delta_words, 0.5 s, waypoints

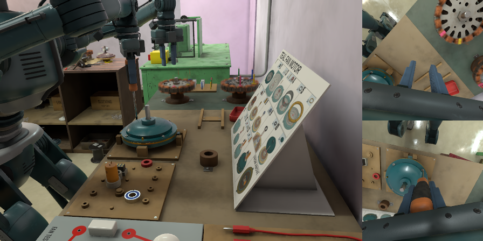R -161 196 884, -1 100 0, -28 0 96, 29. L -56 190 1108, 0 100 0, 89 0 45, 30. Base. Camera 386, -2 36 93, 100 5 0

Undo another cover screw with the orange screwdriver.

R up 4 cw 49 close 28 L right 0 B500500500
